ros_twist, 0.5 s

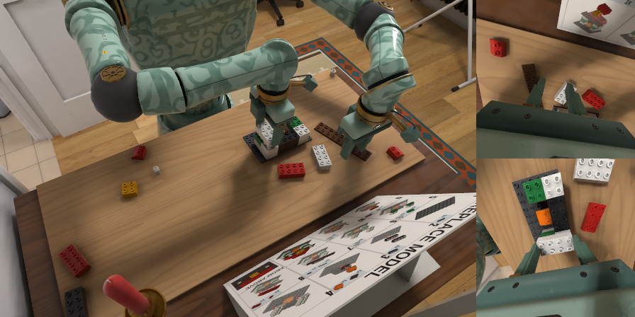R 466 17 869, 0 0 -100, 100 -1 0, 62. L 611 161 869, 0 0 -100, -1 -100 0, 39. Base. Camera 864 -292 1470, -50 28 -82, 49 87 0

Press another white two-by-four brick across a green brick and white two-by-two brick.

right_twist: {linear: {x: 0.003, y: -0.003, z: -0.011}, angular: {x: 0.00, y: 0.00, z: 0.00}}
right_gripper: {position: 0.052}
left_twist: {linear: {x: 0.000, y: 0.000, z: 0.000}, angular: {x: 0.00, y: 0.00, z: 0.00}}
left_gripper: {position: 0.039}
cmd_vel: {linear: {x: 0.000, y: 0.000}, angular: {z: 0.000}}
